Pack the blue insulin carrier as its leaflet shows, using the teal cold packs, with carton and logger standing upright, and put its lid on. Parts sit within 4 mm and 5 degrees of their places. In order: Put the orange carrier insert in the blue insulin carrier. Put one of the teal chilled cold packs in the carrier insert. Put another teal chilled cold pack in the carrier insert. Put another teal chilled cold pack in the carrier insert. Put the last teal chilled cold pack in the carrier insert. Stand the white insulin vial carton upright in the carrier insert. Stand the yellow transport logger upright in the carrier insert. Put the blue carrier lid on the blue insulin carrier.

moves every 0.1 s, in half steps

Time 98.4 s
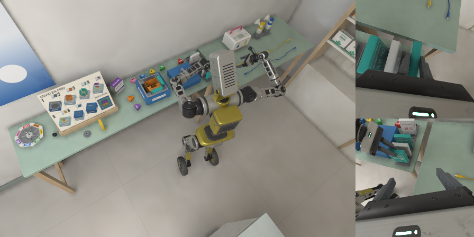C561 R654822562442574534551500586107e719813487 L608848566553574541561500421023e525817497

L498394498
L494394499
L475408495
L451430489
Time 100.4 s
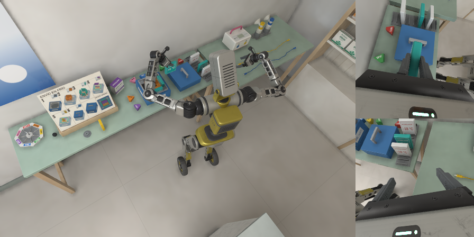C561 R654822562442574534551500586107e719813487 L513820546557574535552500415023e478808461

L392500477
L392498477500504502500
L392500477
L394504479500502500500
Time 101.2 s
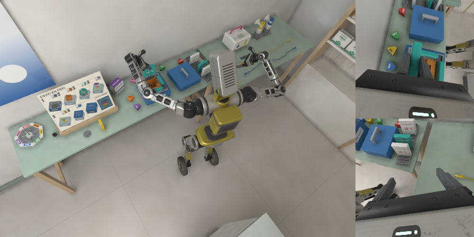C561 R654822562442574534551500586107e719813487 L473823538559574533549500413023e478802460

L494510499
hold
hold
hold
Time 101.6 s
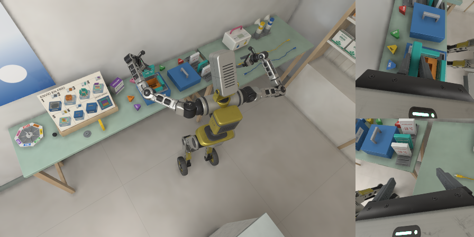C561 R654822562442574534551500586107e719813487 L473825538558574533549500413023e478802460

L502516502500502500500
L502536502
L502546502
L500546500
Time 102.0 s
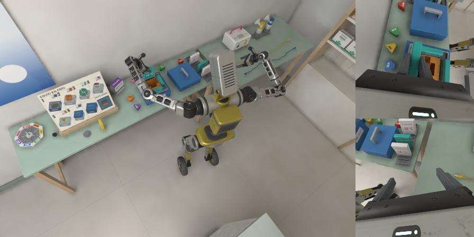C561 R654822562442574534551500586107e719813487 L473833538559574533549500413023e478805460

L500548500
L502548500
L502548500
L500546500
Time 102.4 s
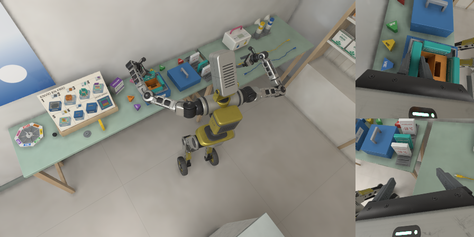C561 R654822562442574534551500586107e719813487 L473844538559574533549500413023e478810459

L500544500
L500540500
L500530500
L500518500
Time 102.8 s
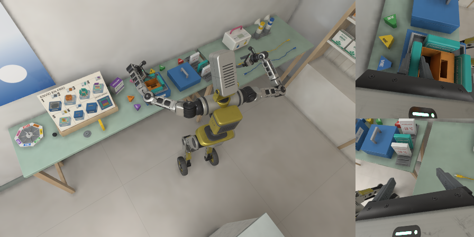C561 R654822562442574534551500586107e719813487 L473851538559574533549500413023e479814459

L500508500
hold
hold
L500500500500500500513
hold
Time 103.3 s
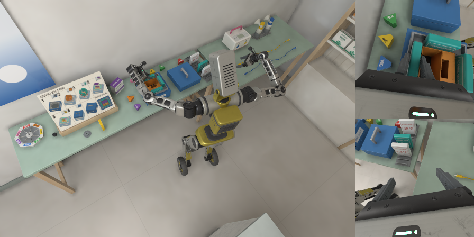C561 R654822562442574534551500586107e719813487 L473852538559574533549500413029e479814459

hold
hold
L500488500
L500468500
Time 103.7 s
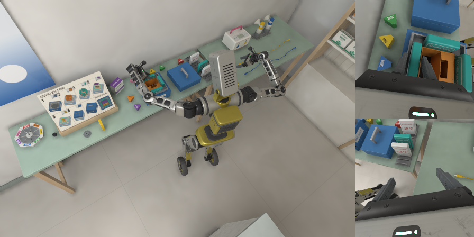C561 R654822562442574534551500586107e719813487 L473851538559574533549500413036e479814459

L504450501
L513442504
L533448514
L562466527500498500500
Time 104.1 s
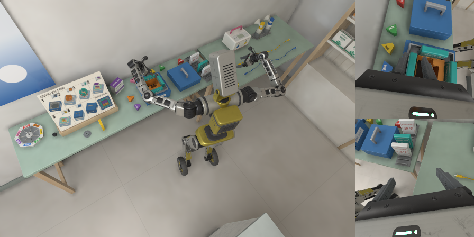C561 R654822562442574534551500586107e719813487 L478839540558574533549500413036e478810458

L586484535500498500510
L597498539500496500500
L601504540
L601506540500496498500
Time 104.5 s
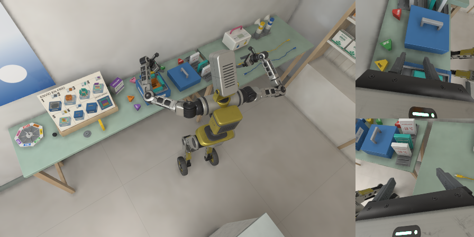C561 R654822562442574534551500586107e719813487 L500838549557575534551500414046e479813460

L601506540500496498500
L599506543500496500500
L599504543500496500500
L599504541502494500500
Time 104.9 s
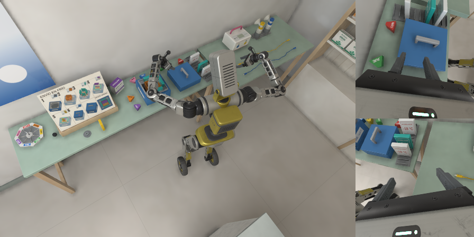C561 R654822562442574534551500586107e719813487 L519839557557574535553500416046e484815467

L599506541502494500500
L599504541500496500500
L601504542500496500500
L599504543500496500500
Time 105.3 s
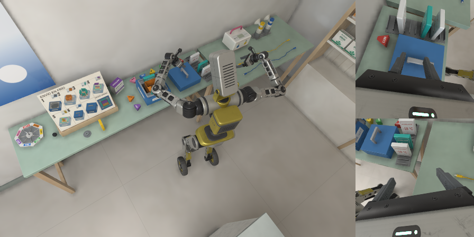C561 R654822562442574534551500586107e719813487 L544841567555574538557500418046e493816477

L599506541500496500500
L599506541502494500500
L599504541502494500500
L599504541500496500500
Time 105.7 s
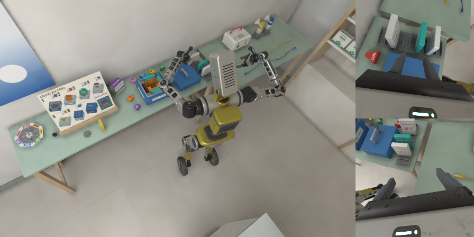C561 R654822562443574534551500586107e719813487 L566842576554574540560500420046e505816488

L592504538
L577504532502498500500
L555504522
L533502512500498500500
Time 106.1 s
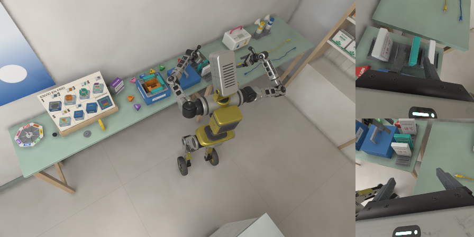C561 R654822562442574534551500586107e719813487 L581843582553574540561500420046e519814496

L516500507
L505500503
hold
hold
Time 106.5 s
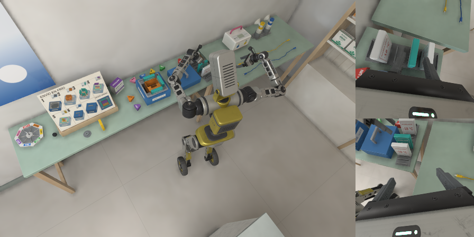C561 R654822562442574534551500586107e719813487 L583843583553574541561500421046e521813497

L509512506
L521526514
L526536518
L522536518502500502500
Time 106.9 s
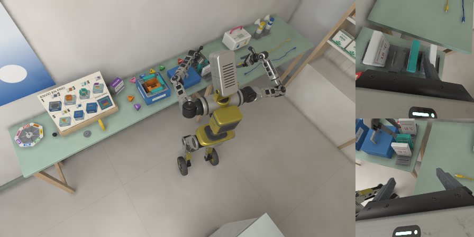C561 R654822562442574534551500586107e719813487 L587849586553574541561500421046e526814498

L517530513
L512522508500500500500
hold
hold
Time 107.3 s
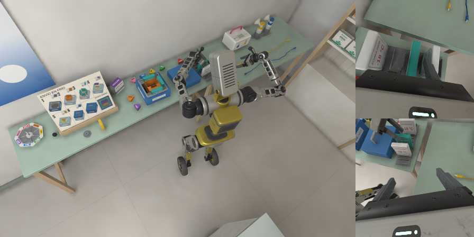C561 R654822562442574534551500586107e719813487 L589852587553574541561500421046e531815499

hold
hold
L503510504
L507518507
L507518507
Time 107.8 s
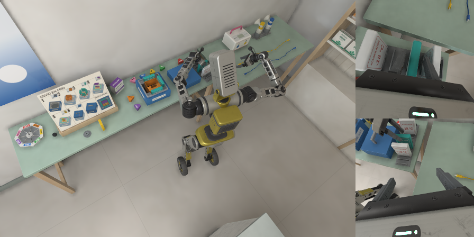C561 R654822562442574534551500586107e719813487 L589855588553574541561500421046e533816499

L505512505500498500500
L503508504
L502504502
hold
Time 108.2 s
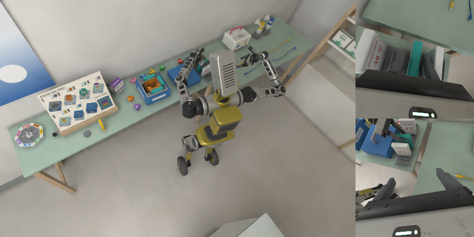C561 R654822562442574534551500586107e719813487 L590856589553574541562500421046e534816499

hold
L500500500500500500460
L500500500500500500460
L500500500500500500471
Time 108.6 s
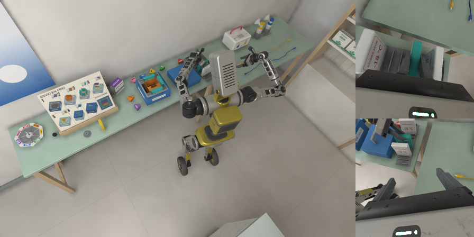C561 R654822562442574534551500586107e719813487 L590856589553574541562500421024e535816499

hold
L500490500
L500474500
L500446500
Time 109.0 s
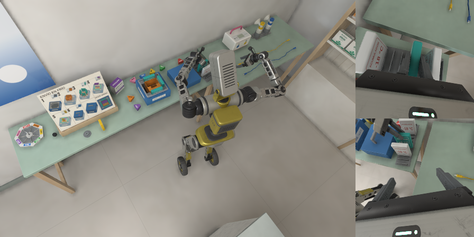C561 R654822562442574534551500586107e719813487 L590854589553575541562500421024e534815499

L500420500
L498404500
L500396500
L491402494500498500500
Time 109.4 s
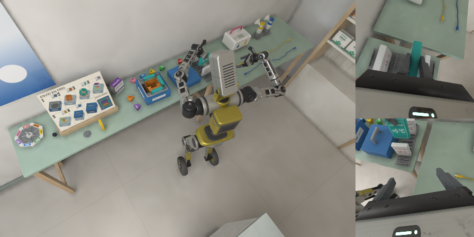C561 R654822562442574534551500586107e719813487 L590832589552574541562500421024e533805501

L475416484500494500500
L450438473500486498500
L425462459500476498500
L411482449500470500500
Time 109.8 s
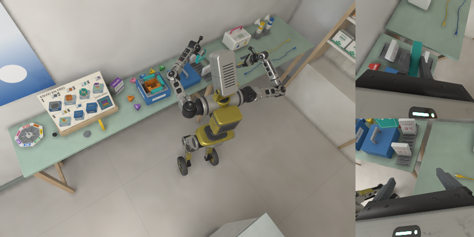C561 R654822562442574534551500586107e719813487 L580821583548574547570500429024e519801498

L407496446500470500500
L405502446500468500500
L402502445500466500500
L402500445500468500500
